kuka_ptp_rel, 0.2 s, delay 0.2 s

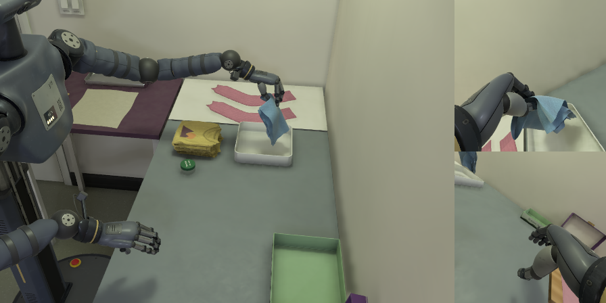R joints -11 65 -33 135 -12 -40 75, 400 -207 107, 33 21 -92, 91 17 37, 72, tips 15 3 124, 21 90 125, 4 90 125, -13 91 122, -27 91 109. L joints 46 41 -25 68 49 -45 5, 740 404 223, 37 -10 -92, -93 -3 -37, 1, tips 15 -35 126, 22 -51 126, 4 -52 127, -13 -48 122, -28 -49 109. Torso joints 762. Base. Camera 718 -981 1042, -9 79 -60, 99 12 1

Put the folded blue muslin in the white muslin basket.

R: GRIP(71.8)
L: PTP_REL {A1 2.20, A2 -1.19, A3 -0.06, A4 -4.90, A5 2.57, A6 1.13, A7 -4.58}
L: GRIP(0.0)
